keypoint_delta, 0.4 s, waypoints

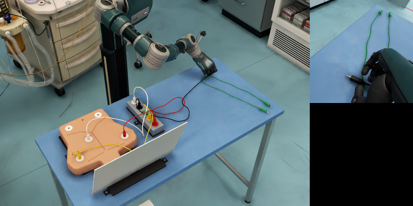R 282 1310 1623, 21 93 29, 71 6 -70, 11, tips 17 28 106, 18 65 107, 7 43 74, -10 40 66, -22 39 59. Base. Camera 1340, -1 69 72, 100 1 0

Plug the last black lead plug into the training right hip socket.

R517521504496500500502500493t500500500i500500500m500500500r500500500l500501500 B500500500
